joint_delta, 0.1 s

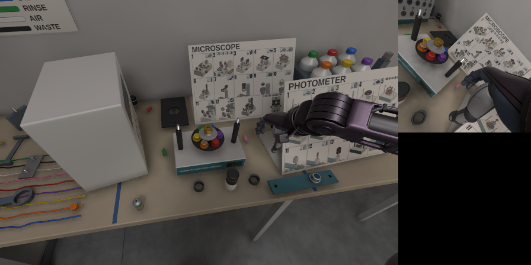R joints 97 85 -102 132 60 -59 49, 420 -275 158, 0 0 -100, 99 11 0, 56, tips 13 5 104, 20 73 106, 6 73 105, -8 34 56, -18 33 50. Torso joints 645. Base. Head -12 48. Camera 127 -20 564, 66 -14 -74, -21 -98 0

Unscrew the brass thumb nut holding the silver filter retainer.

R560392469470520479548501t500500500i500500500m500500500r500500500l500500500 T498 B500500500
